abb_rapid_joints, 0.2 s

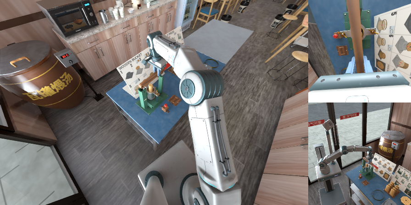R joints -65 52 18 52 -19 76 -113, 282 641 1037, 9 2 -100, -22 98 0, 21. Torso joints 536. Base. Head 56 59. Camera -38 207 1532, 29 43 -85, 83 -56 0
MoveAbsJ [-64.6,51.5,18.1,51.9,-19.3,76.3,-112.7], vmax, fine, tool0;
g_MoveTo 21.4;
Set_torso [535.9];
Set_base [0.0,0.0,0.0];
Set_head [55.8,58.6];

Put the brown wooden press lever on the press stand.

MoveAbsJ [-64.3,51.9,18.1,53.8,-19.5,74.2,-112.4], vmax, fine, tool0;
g_MoveTo 0.0;
